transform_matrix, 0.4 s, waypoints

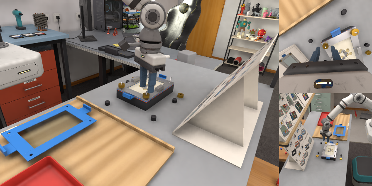R 618 271 88, 0 0 -100, -88 47 0, 38. Base. Camera 881 -238 369, -44 77 -47, 85 52 6
matrix: -0.475 -0.880 -0.002 0.618 -0.880 0.475 0.002 0.271 0.000 0.003 -1.000 0.088; gripper: 0.038
base: 0.000 0.000 0.000

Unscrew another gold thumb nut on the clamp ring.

matrix: -0.474 -0.881 -0.002 0.619 -0.881 0.474 0.002 0.271 0.000 0.002 -1.000 0.059
